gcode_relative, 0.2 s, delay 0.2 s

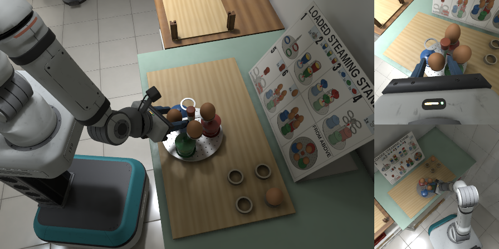R 481 26 128, 48 57 -66, 75 -66 -1, 54. Camera 581 -386 770, -8 52 -85, 100 9 -4

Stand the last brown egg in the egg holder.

G91 G1 X5.1 Y-3.6 Z30.6 A-2.3 B-1.0 C-2.9 S54.5
